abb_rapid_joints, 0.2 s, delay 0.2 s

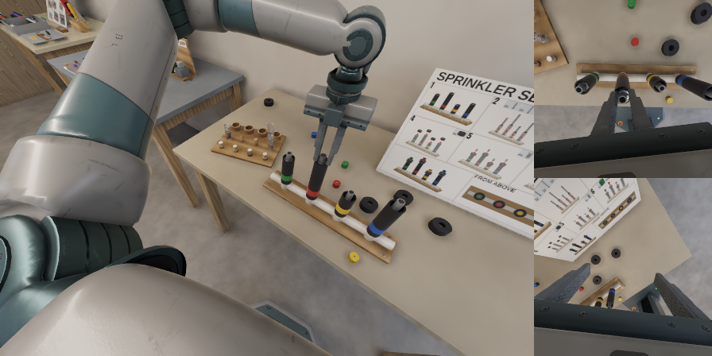R joints 142 40 -128 82 -53 96 -93, 603 -348 418, 0 0 -100, -83 -55 0, 128. L joints 113 28 -101 114 108 -82 82, 514 83 213, 0 0 -100, 0 -100 0, 24. Torso joints 649. Base. Camera 124 36 569, 56 31 -77, 48 -88 0
T_ROB_R: MoveAbsJ [142.3,39.9,-128.1,82.0,-53.3,95.8,-92.9], vmax, fine, tool0;
T_ROB_R: g_MoveTo 128.0;
T_ROB_L: MoveAbsJ [112.7,27.9,-101.1,113.7,108.3,-82.0,82.4], vmax, fine, tool0;
T_ROB_L: g_MoveTo 23.5;
Set_torso [648.9];
Set_base [0.0,0.0,0.0];

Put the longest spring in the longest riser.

T_ROB_L: MoveAbsJ [112.7,27.9,-101.1,113.6,108.3,-82.1,82.3], vmax, fine, tool0;
T_ROB_L: g_MoveTo 39.5;
